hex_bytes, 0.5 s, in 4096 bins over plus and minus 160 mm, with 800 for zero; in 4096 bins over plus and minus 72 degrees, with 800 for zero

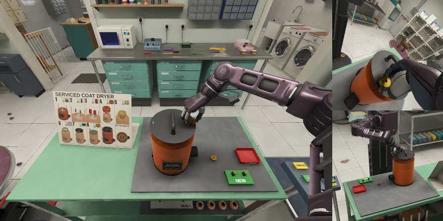R 100 371 356, 0 100 0, -96 0 -28, 24, tips 13 21 104, 20 58 105, 6 57 105, -8 35 47, -18 35 43. Base. Camera 653, 0 67 75, 100 0 0

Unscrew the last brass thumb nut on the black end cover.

80F7FD7F6814801DD49077FB7CA8028018388017FC8348018067FA83A7FA7F4842800800800
